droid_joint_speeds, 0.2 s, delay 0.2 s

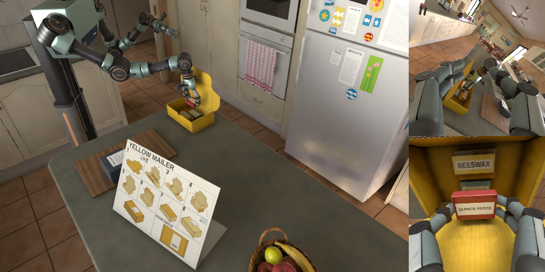R joints 45 -10 53 -3 -93 -126, 652 -128 108, 8 7 -99, -67 74 0, 64, tips 0 -44 145, 12 38 147, -12 38 147. L joints 4 16 131 57 -56 102, 540 116 392, 72 -68 -11, -50 -63 60, 42, tips 0 30 145, 12 -29 147, -12 -29 146. Torso joints 878. Base. Camera 817 -1467 942, -7 78 -63, 100 5 -4

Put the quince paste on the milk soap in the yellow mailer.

[0.03, 0.02, -0.36, 0.02, 0.33, 0.01, 0.60, 0.000, 0.000, 0.000, 0.000, 0.000, 0.000, 0.000, 0.000, 0.000, 0.00, 0.01, 0.00, 0.00, 0.00, 0.00, 0.67, 0.000, 0.000, 0.000, 0.000, 0.000, 0.000, 0.000, 0.000, 0.000, 0.000, 0.000, 0.000, 0.00]
